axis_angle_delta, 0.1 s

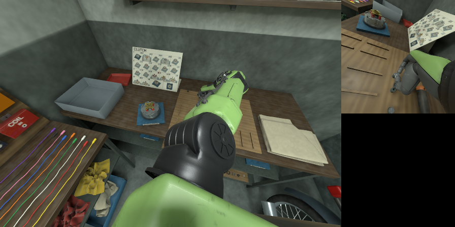R 105 -715 59, -1 15 -99, 100 -7 -2, 2, tips 18 34 106, 18 56 108, 7 45 62, -10 43 56. Base. Head -66 52. Camera 80 -69 663, 25 -56 -79, -91 -41 0

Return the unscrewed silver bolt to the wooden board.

position: -1.9 -0.6 -1.0; rotation: -0.22 0.08 -0.97 4.8; gripper: 0.0; thumb: 0.1 0.5 -0.2; index: 0.1 -0.6 -0.3; middle: 0.0 0.0 0.0; ring: 0.0 0.0 0.0
base: 0.0 0.0 0.0
